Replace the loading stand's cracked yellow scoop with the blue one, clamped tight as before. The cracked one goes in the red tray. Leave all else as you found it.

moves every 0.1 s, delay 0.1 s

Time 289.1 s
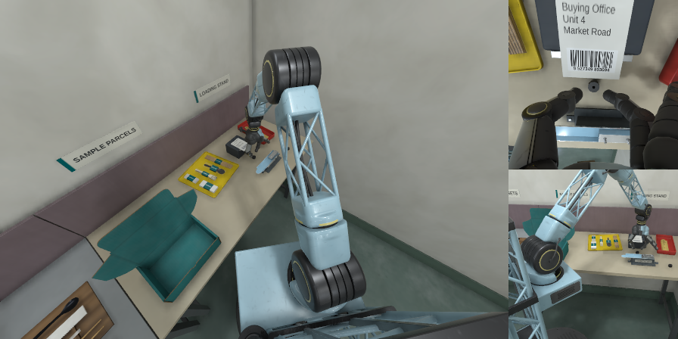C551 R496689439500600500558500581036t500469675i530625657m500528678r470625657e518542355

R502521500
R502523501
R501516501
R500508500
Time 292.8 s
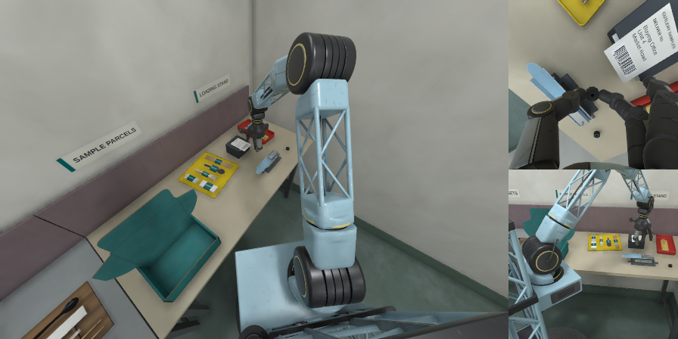C551 R501676437500600500464500593019t500476675i530595676m500519678r470595676e533535351

R512499495500451500500
R512500495500451500500
R512500496500451500500
R512499496500451500500
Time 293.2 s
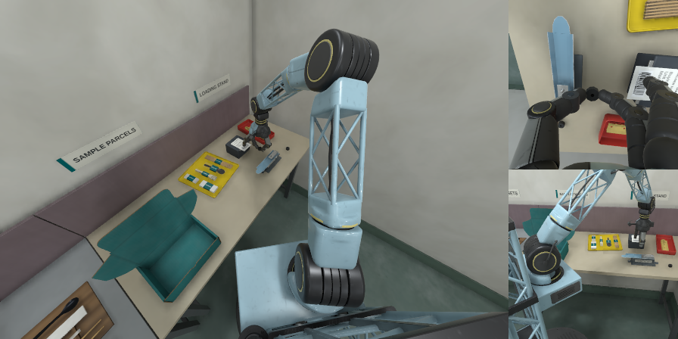C551 R506675435500600501413500548019t500476675i530595676m500519678r470595677e544535352

R513500495500451500500
R513500495500451500500
R512500495500451500500
R512500496500452500500
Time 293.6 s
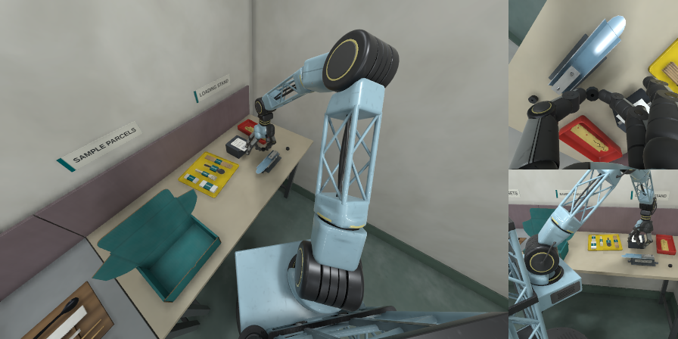C551 R511675434500600500402500480019t500476675i530595676m500519678r470595677e556536352

R512500495500452500500
R512499495500451500500
R512500495500452500500
R512500496500453500500e530511501
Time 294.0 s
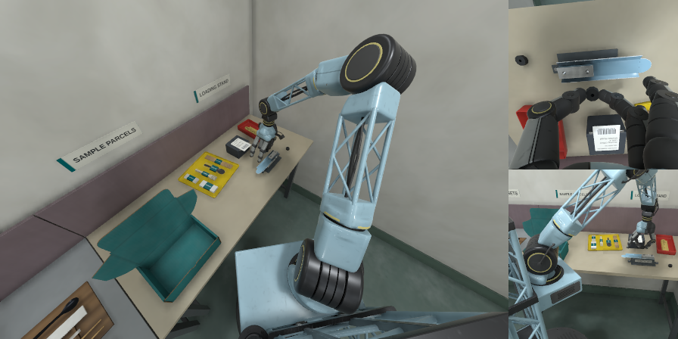C551 R516675432500600500438500421019t500476675i530595676m500519678r470595677e567539352

R511500496500453500500e530512500
R511501496500453500500e529512500
R511502496500453500500e527512500
R509506496500452500500e526515503
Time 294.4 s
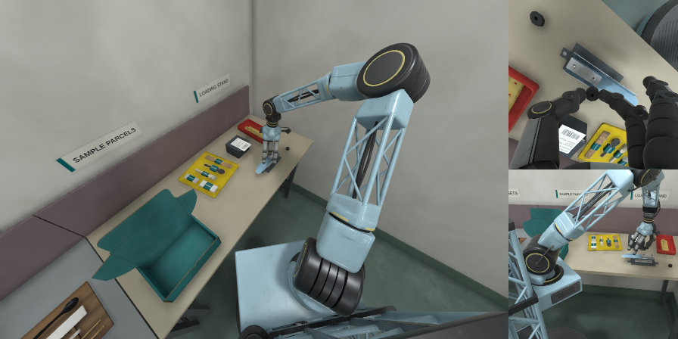C551 R521675430500600500501500400019t500476675i530595676m500519678r470595677e579543352

R507510497500455500500e524518505
R504513499500469500500e516516506
R501512499500485500500e507511505
R499507499501495500500
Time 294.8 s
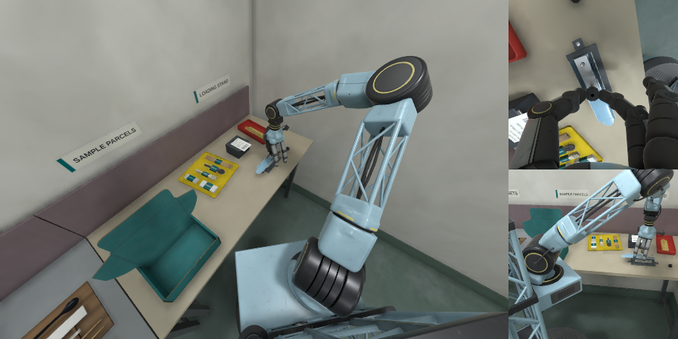C551 R523679429500600499552500415019t500476675i530595676m500519678r470595677e588550354

hold
hold
R500500501
hold
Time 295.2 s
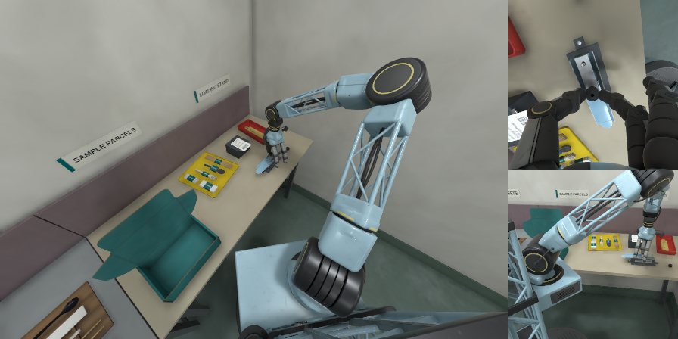C551 R523680429500600500554500416019t500476675i530595676m500519678r470595677e589551355

hold
R500502500
R500504500
R500505500
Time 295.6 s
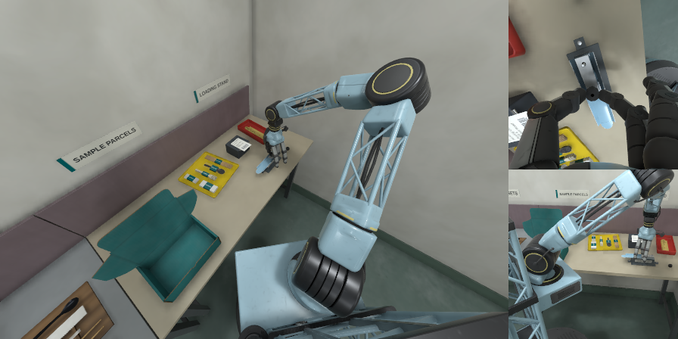C551 R523681429500600500554500416019t500476675i530595676m500519678r470595677e589551355

R500505499
R500505499
R500504500
hold
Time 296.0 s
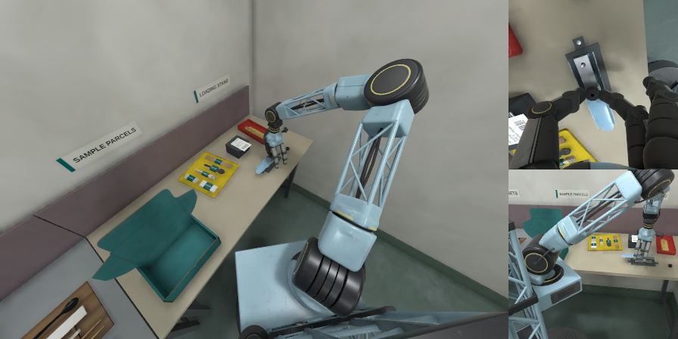C551 R523683429500600500554500416019t500476675i530595676m500518678r470595677e589552356

hold
R500501499500503500500
R500501499500508500500
R500501500500517500500
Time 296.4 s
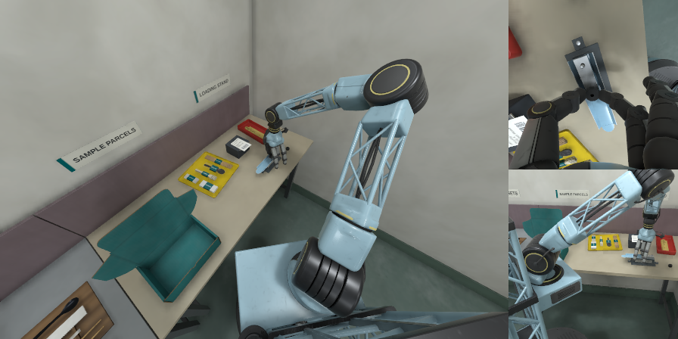C551 R523683429500600500552500414019t500476675i530595676m500518677r470595677e588552356

R500501500499526500500
R499501499499537500500
R499501500500544500500
R499501500500548500500e479486497
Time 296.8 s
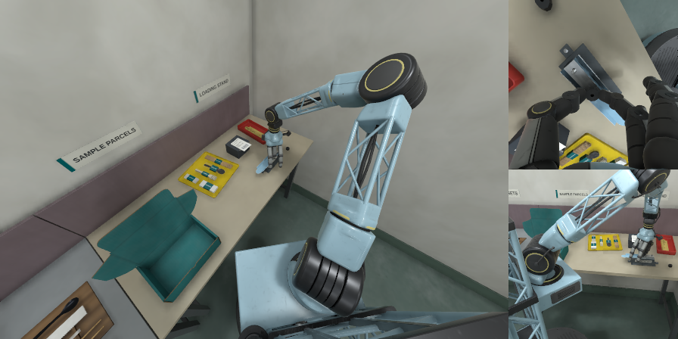C551 R523683429500600500512500401019t500476675i530595676m500518677r470595677e584549355

R500501500500550500500
R500501500500551500500
R500501500500551500500
R500501500499550500500
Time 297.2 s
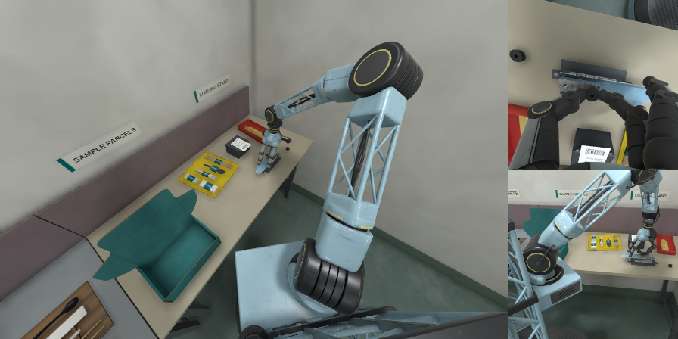C551 R523683429500600500445500417019t500476675i530595676m500518677r470595677e575543354

R500501500499550500500
R500501500500550500500
R500501499500551500500e477491497
R500501499500552500500
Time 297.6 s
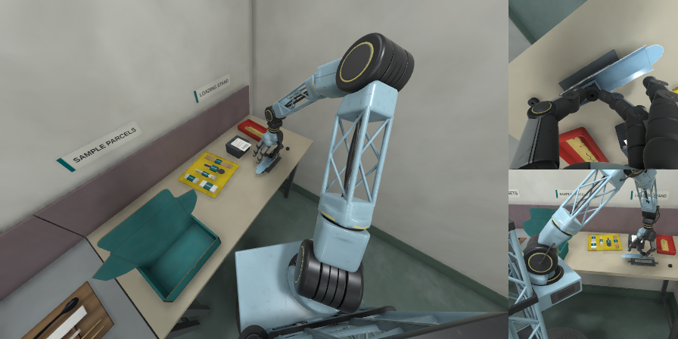C551 R523683430500600500404500474019t500476675i530595676m500518677r470595677e564538352

R500501500499553500500
R500501499499553500500
R500501499499553500500
R500501499500552500500
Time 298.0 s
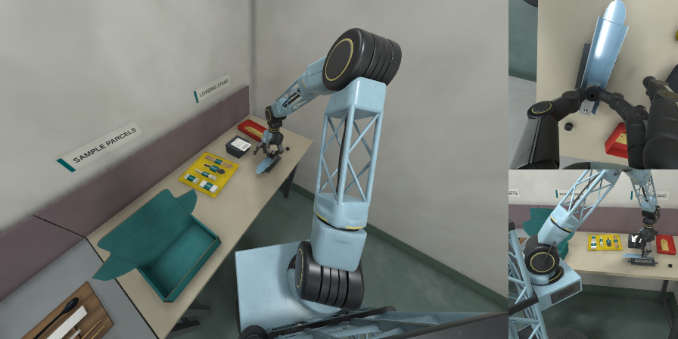C551 R523683430500600500412500547019t500476675i530595676m500518678r470595677e555535351

R500501499500552500500
R500501499500552500500
R500501499499553500500
R500501499499553500500
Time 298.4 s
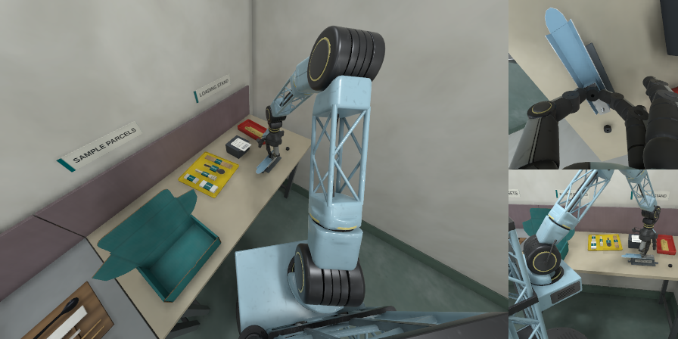C551 R523684430500600500467500594019t500477675i530595676m500519678r470595677e544533349

R500501499499553500500
R500501498500552500500e479499497
R499501498500552500500
R499501498500553500500
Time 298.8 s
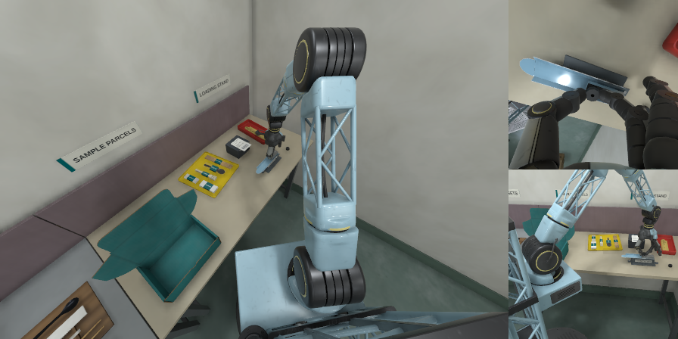C551 R523683430500600500540500591019t500477675i530595676m500519678r470595677e535532348

R499501499499553500500
R499501499499552500500
R499502499500552500500
R499501499500553500500
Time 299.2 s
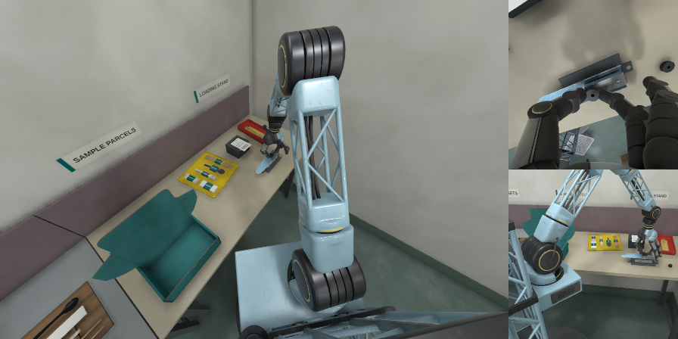C551 R523683429500600500592500539019t500477675i530595676m500519678r470595677e525532347

R499501499500553501500
R499502499499552501500
R499501499499552500500
R499502499499553500500
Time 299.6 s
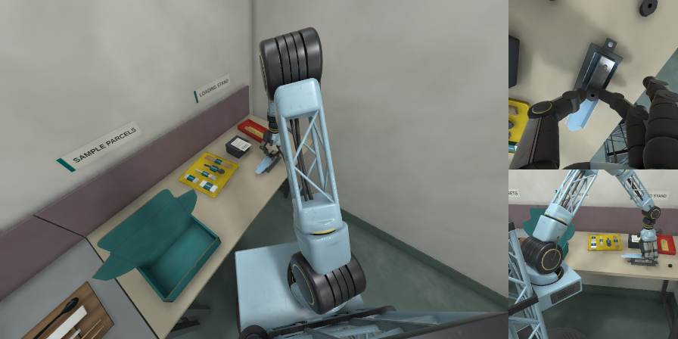C551 R523683429500600500594500466019t500477675i530595676m500519678r470595677e515534346

R499502499500553500500
R499502499500552500500
R499502499499552500500
R499502500499552500500
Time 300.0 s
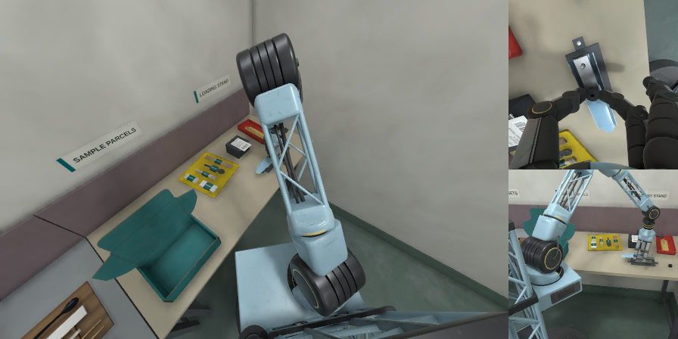C551 R523683429500600500545500411019t500477675i530595676m500519677r470595677e505537344

R499502500500550500500
R499502500500536500500
hold
R499502500500504500500m500487496
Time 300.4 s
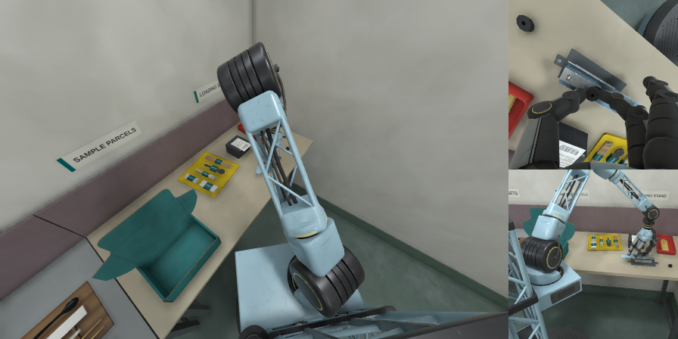C551 R523683429500600500490500401019t500476675i530595676m500519677r470595677e495541344

R499501499500500500500
Rt500508497m500488496
R500501500499497500500t500504499m500495499
R500500500500493500500t500500499m500501500
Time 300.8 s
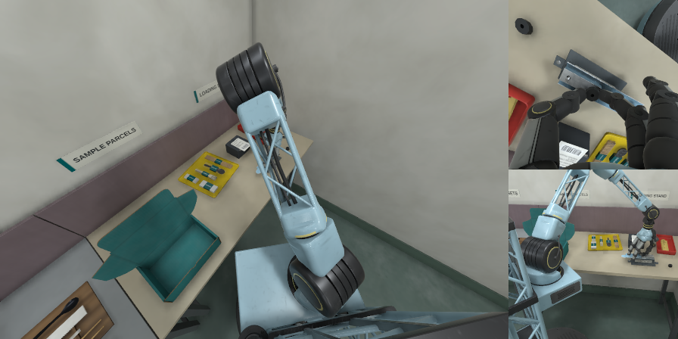C551 R523683429500600500486500401019t500476675i530595676m500519678r470595677e494541343

R499499500500485500500t500499500
R499499500500476500500
R500498500500465500500t500499500m500501500
R501498500500455500500t500498500m500502500
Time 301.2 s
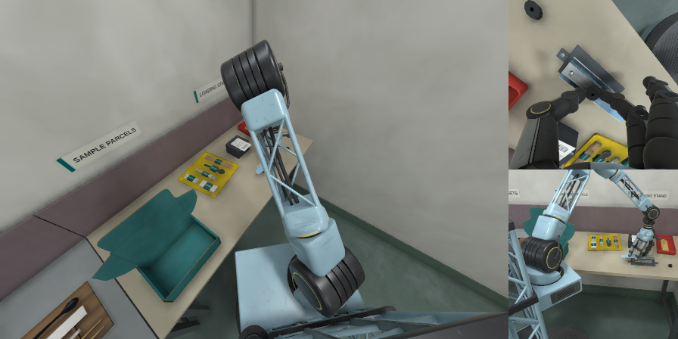C551 R523683429500600500512500401022t500475675i530595676m500521678r470595677e497540344

R501498500501449500500t500495500m500504500e528488501
R500499500501448500500m500504499
R500499500501448500500t500498500i500502499r500502499
R500499500500448500500i500516492m500503500r500516492
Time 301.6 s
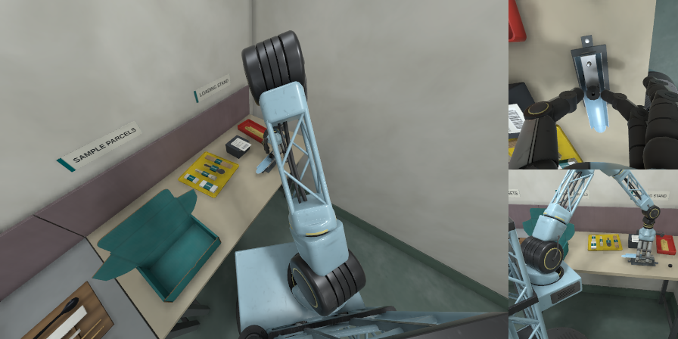C551 R523683429500600500574500433030t500471675i530595676m500524678r470595677e507535344

R500499500500448500500i500519489r500520488
R500500500500448500500i500518489r500520487
R500500500500448500500i500512491r500512491
R500499500500448500500i500512491r500510492
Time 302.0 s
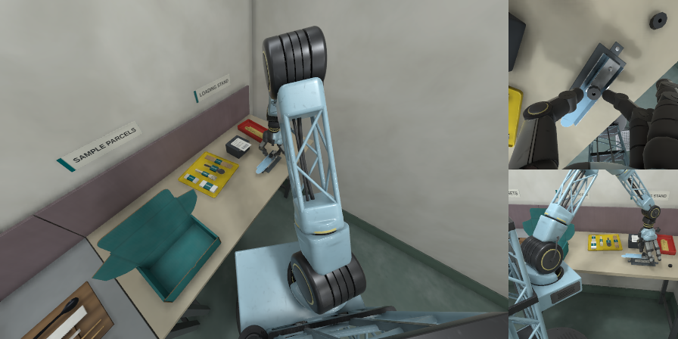C551 R523683429500600500600500502032t500471675i530614666m500526678r470613667e517533345

R500499500500448500500i500509493
R500500499501448500500i500506495r500505496
R500501500500449500500r500505496
R501500500500449500500i500501499r500505496
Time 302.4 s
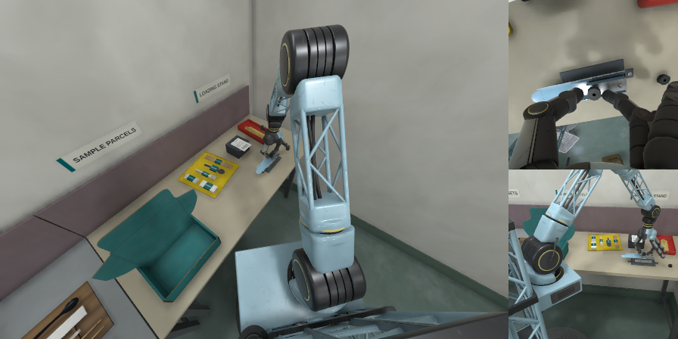C551 R523683429500600500572499570032t500471675i530624658m500527678r470620661e526532346

R501500500500448500500r500504496e528500503
R500500499500448500500
R500499500500448500500r500502498
R500500500500448500500i500502498
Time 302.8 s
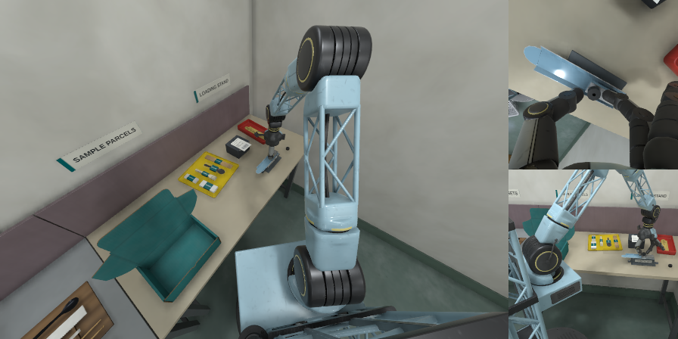C551 R523682429501600500505500600032t500471675i530623658m500527678r470624657e536532348

R501500500500448500500
R501500500500449500500
R500500500500449500500
R500500500500448500500
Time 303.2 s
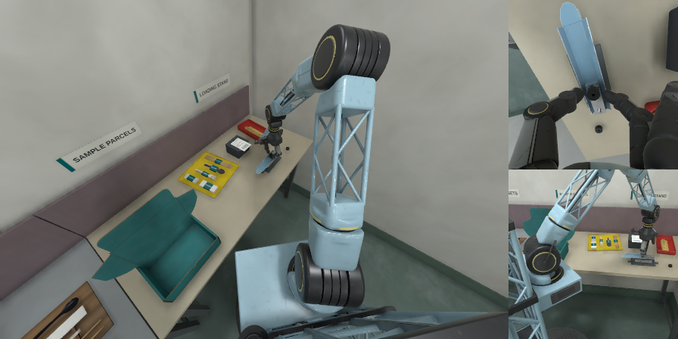C551 R523682429501600500436500577032t500471675i530623659m500527678r470625657e546532349

R500500500500448500500
R500500500500448500500
R500500500500448500500
R500500500500449500500
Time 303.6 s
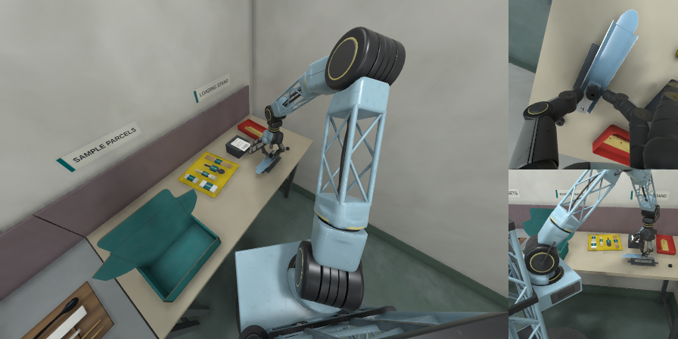C551 R523682429500600500401500512032t500471675i530623659m500527678r470625657e556535350

R500500500500449500500
R500500500500449500500e528511505
R501500500500449500500
R501500500500450500500
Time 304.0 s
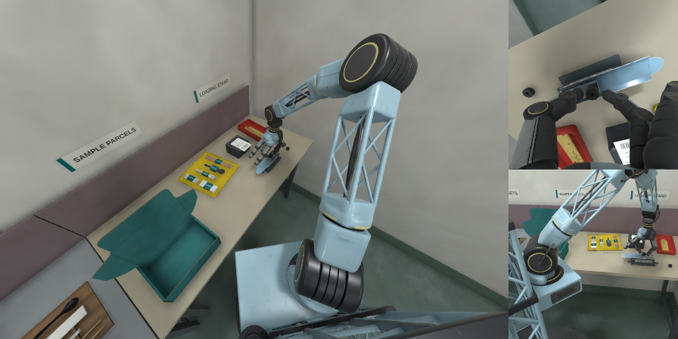C551 R523682429500600500419500442032t500471675i530623659m500527678r470625657e567538352

R500500500500451500500
R499500500500451500500
R500501500500450500500
R500501500500450500500
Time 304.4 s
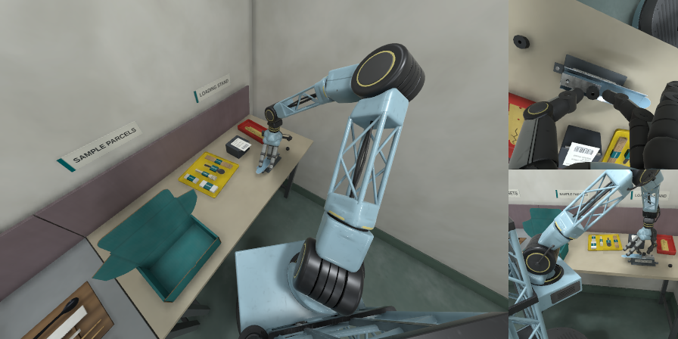C551 R523682429500600500477500403032t500471675i530623659m500527678r470625657e576544354

R500502500500452500500
R500502499500453500500
R500502499500463500500e518515503
R500501500500481500500
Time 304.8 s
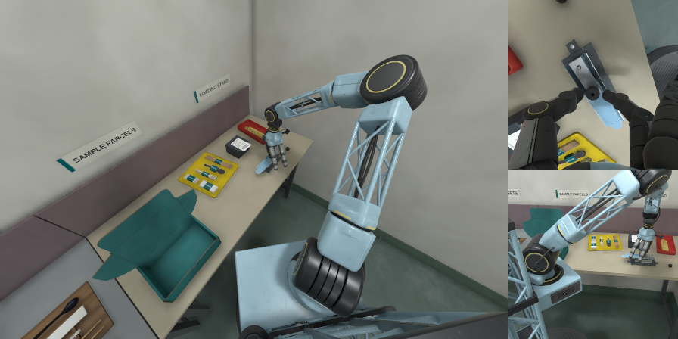C551 R523683429500600500544500410032t500471675i530623659m500527678r470625657e585550356

hold
hold
hold
Rt500503500i500502498m500497500
Rt500504500m500496500
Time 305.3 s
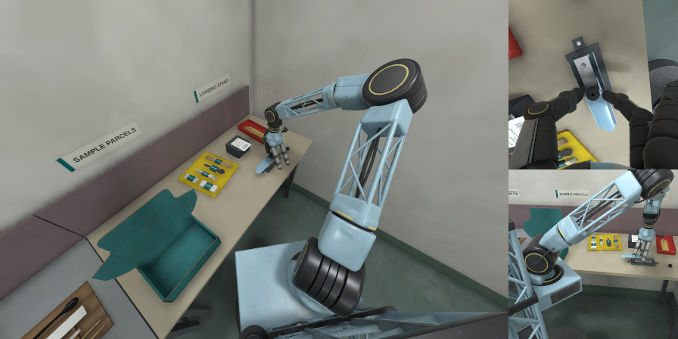C551 R523683429500600500552500415032t500471675i530623659m500527678r470625657e588552356

R500500500500501500500m500496500
R500500500500502500500t500504500m500496500
R500500500500504500500t500504500m500496500
R499500500500507500500t500504500m500496500
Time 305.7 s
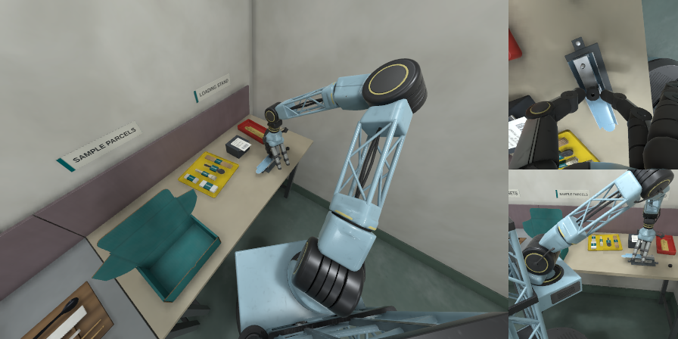C551 R523683429500600500551500414025t500474675i530622659m500523678r470625657e588552356

R499499500500515500500t500499500m500499500
R500500500500524500500t500503499i500501499m500494498r500498502
R500500499500535500500t500506498i500498502m500488496r500493506
R500500500500543500500t500509497i500494505m500485495r500493506
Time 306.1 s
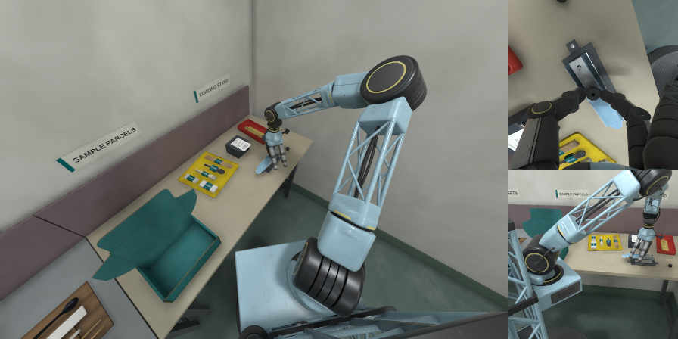C551 R523683429500600500532500405023t500475676i530622660m500521678r470625657e585550356

R500499500500548500500i500492507m500487495r500492506
R500499500500549500500t500510497i500491506m500487495r500492506
R500499500500550500500i500493505r500492506e480487497
R500500500500550500500i500493505r500492505
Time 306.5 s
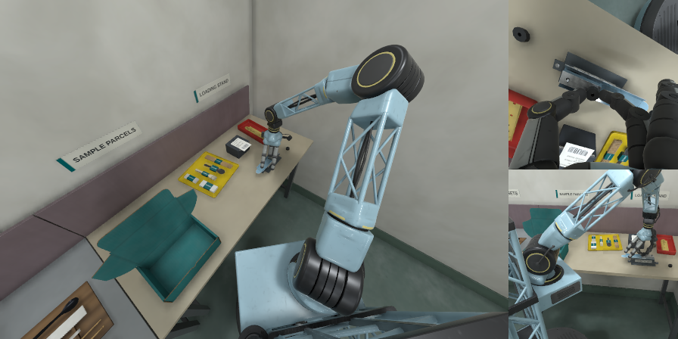C551 R523683429500600500468500405020t500476675i530613667m500520678r470616664e576544354

R500500500500550500500i500492505r500492505
R500499499500550500500i500495503r500492505
R500499499500550500500i500499500r500492505
R500500499500551500500i500498501r500492505
